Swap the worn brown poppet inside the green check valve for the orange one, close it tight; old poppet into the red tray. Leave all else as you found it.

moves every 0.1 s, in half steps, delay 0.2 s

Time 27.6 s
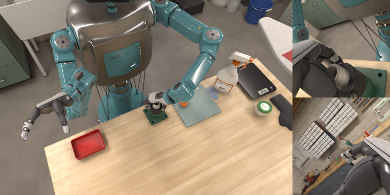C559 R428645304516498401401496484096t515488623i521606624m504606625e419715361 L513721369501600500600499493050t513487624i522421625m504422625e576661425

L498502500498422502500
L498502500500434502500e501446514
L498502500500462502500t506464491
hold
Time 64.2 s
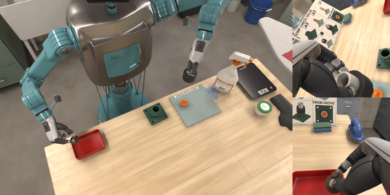C559 R421717326559581501501500400001t515534624i516556626m506545563e357715403 L549674390500600500526500596026t515477624i522435625m504435626e587636477

R541514499
R553526498
R553538498
R535546500
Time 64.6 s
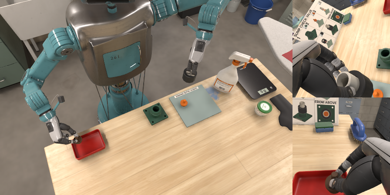C559 R427719326558581501501500400001t515534624i516556626m506545563e359716401 L549674390500600500526500596026t515477624i522435625m504435626e587636477

R513546501
R500540502
R500528500
R500514500
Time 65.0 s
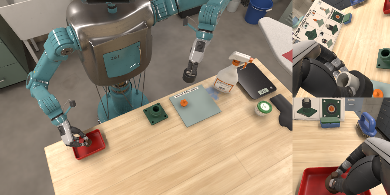C559 R433729326558581501501500400001t515534624i516556626m506545563e363720404 L549674390501600500526500596026t515477624i522435625m504435626e587636477

R500504500
hold
hold
Rt501507498i501494498
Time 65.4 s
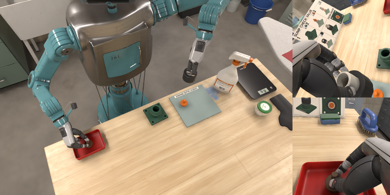C559 R433731326559581501501500400001t516534624i516556626m506545563e363720404 L549674390500600500526500596026t515477624i522435625m504435626e587636477

R500500500500498500500t499500500i500500501
Rt500499500i500501500
R500496500500498500500t500498500i500501500
R500478500t500498500i500502499
R502456500500498500500t500497500
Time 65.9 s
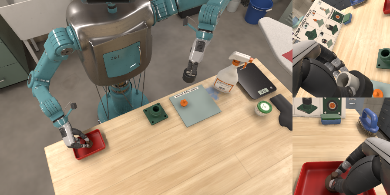C559 R433731326559581501503500400004t515532625i516558626m506545563e363720404 L549674390500600500526500596026t515477624i522435625m504435626e587636477

R517438504500496498500t500492499i499510499m500499504
R537432510502494498500t500489500i499514500
R567450518502488498500t500492500i499512500m500499508
R591474523501484496500
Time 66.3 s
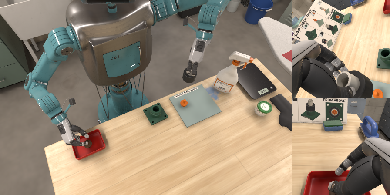C559 R437719328559580503505500400014t515526624i515566625m506544565e362717396 L549674390500600500526500596026t515477624i522435625m504435626e587636477

R602486524503482495500
R603488528503482495500m500500502
R601488531501482496500m500500502
R602490533501484496500m500500502
